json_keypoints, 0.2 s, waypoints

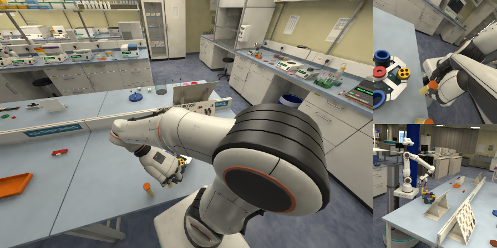R 280 53 188, 0 1 -100, -79 -62 0, 25, tips 22 43 176, 33 89 177, 8 90 177, -14 58 82, -31 58 74. Base. Camera 12 115 759, 63 -37 -68, -50 -86 0
{"arm": {"points": [279.9, 52.2, 307.7, 297.6, 66.8, 187.8, 262.2, 39.1, 187.6], "thumb": [21.7, 43.1, 175.8], "index": [33.0, 88.7, 177.5], "middle": [8.3, 89.9, 177.5], "ring": [-14.2, 58.1, 81.5], "little": [-30.5, 58.2, 74.2]}, "base": [0.0, 0.0, 0.000]}

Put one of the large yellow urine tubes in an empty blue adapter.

{"arm": {"points": [280.5, 52.9, 310.5, 291.5, 62.4, 190.5, 268.0, 43.9, 190.6], "thumb": [22.8, 64.0, 168.5], "index": [31.8, 79.4, 174.8], "middle": [8.6, 77.8, 173.2], "ring": [-14.6, 58.6, 80.7], "little": [-30.4, 58.8, 72.2]}, "base": [0.2, 0.7, 0.000]}
